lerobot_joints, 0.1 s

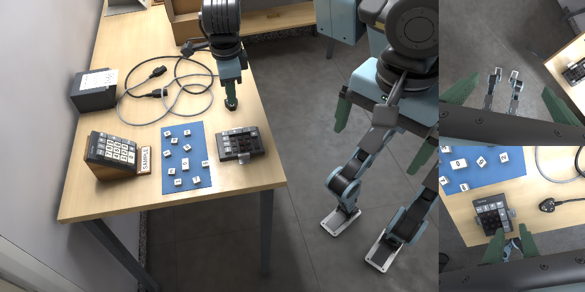R joints 12 122 19 126 113 -70 78, 400 -352 138, -1 0 -100, -58 -82 0, 26. L joints 150 15 -88 96 -63 96 -97, 432 13 271, 0 0 -100, 0 -100 0, 110. Torso joints 328. Base. Camera 787 105 663, -37 -52 -77, -73 68 -10
{"right_j1.pos": 11.9, "right_j2.pos": 121.5, "right_j3.pos": 18.8, "right_j4.pos": 125.7, "right_j5.pos": 112.8, "right_j6.pos": -70.0, "right_j7.pos": 77.7, "right_grip.pos": 24, "left_j1.pos": 149.7, "left_j2.pos": 15.3, "left_j3.pos": -87.6, "left_j4.pos": 96.4, "left_j5.pos": -62.7, "left_j6.pos": 96.2, "left_j7.pos": -96.9, "left_grip.pos": 100, "t1.pos": 327.6, "forward.pos": 0.0, "left.pos": 0.0, "turn_left.pos": 0.0}

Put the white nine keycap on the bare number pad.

{"right_j1.pos": 10.9, "right_j2.pos": 122.1, "right_j3.pos": 19.4, "right_j4.pos": 125.0, "right_j5.pos": 113.0, "right_j6.pos": -69.5, "right_j7.pos": 77.4, "right_grip.pos": 24, "left_j1.pos": 149.6, "left_j2.pos": 15.4, "left_j3.pos": -87.6, "left_j4.pos": 96.4, "left_j5.pos": -62.7, "left_j6.pos": 96.2, "left_j7.pos": -96.9, "left_grip.pos": 100, "t1.pos": 327.6, "forward.pos": 0.3, "left.pos": 0.0, "turn_left.pos": 0.0}
